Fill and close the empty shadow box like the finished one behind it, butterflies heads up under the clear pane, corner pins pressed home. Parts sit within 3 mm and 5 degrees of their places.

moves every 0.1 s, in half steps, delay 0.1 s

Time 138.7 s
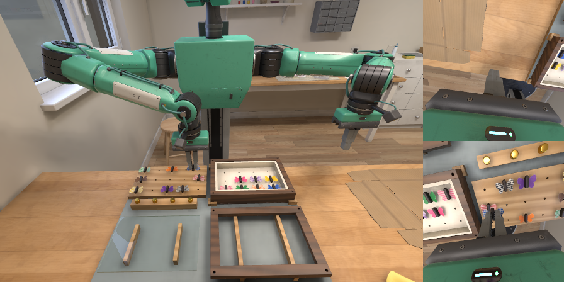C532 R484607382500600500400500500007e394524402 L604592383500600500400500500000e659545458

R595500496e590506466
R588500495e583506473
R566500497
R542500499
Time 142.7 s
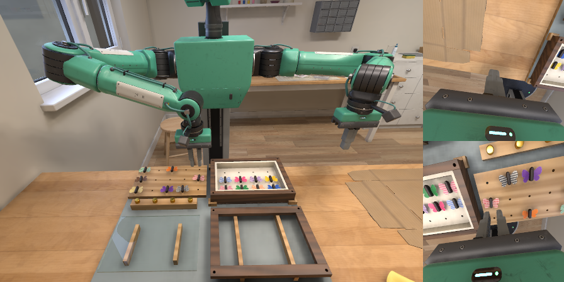C532 R483607386501600500400501500014e392524402 L604592383500600500400500500000e659545458

R393502526499502501500e410506564
R393502526e414508570
R393502526
R397500524
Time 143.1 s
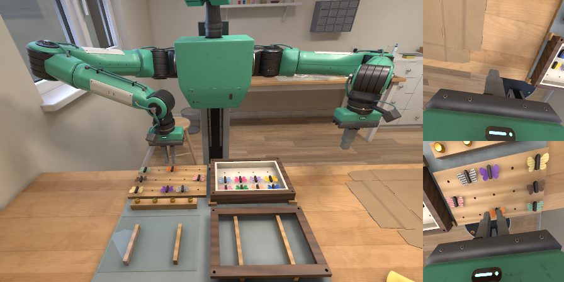C532 R457608392501600499400501501014e372524417 L604592383500600500400500500000e659545458

R402500523
R419500519
R444500516e466506551
R468500508
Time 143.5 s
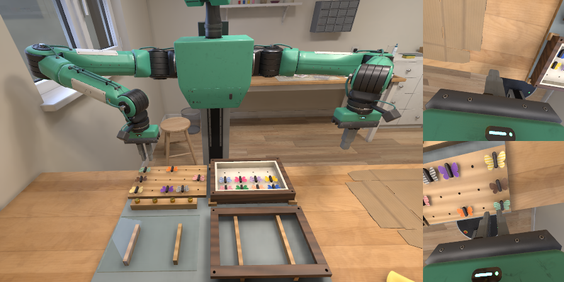C532 R438608397501600499400501501014e355529436 L604592383500600500400500500000e659545458

hold
hold
hold
hold
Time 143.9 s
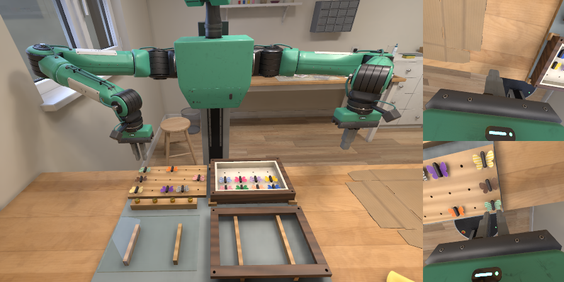C532 R432608398501600500400501501014e353529440 L604592383500600500400500500000e659545458

hold
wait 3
R500526503
R500552503500498500500
R501552501
